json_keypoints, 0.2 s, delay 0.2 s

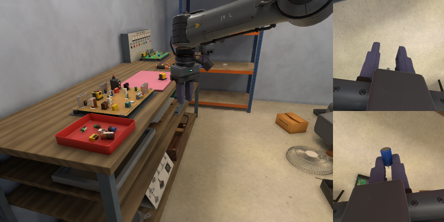R 261 -262 865, 0 0 -100, 64 -77 0, 14. L 236 205 851, 1 0 -100, -50 -87 0, 30. Base. Camera 44 868 1127, 34 -84 -43, -93 -36 -3
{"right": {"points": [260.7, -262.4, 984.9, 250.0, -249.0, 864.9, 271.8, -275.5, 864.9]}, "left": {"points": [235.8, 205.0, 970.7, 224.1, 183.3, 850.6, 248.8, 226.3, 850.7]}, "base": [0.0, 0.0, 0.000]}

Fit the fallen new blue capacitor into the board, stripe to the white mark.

{"right": {"points": [262.8, -261.9, 985.3, 256.6, -254.1, 865.3, 269.5, -269.8, 865.3]}, "left": {"points": [238.1, 205.2, 971.3, 226.3, 183.4, 851.3, 250.9, 226.4, 851.3]}, "base": [88.6, 47.7, -0.205]}
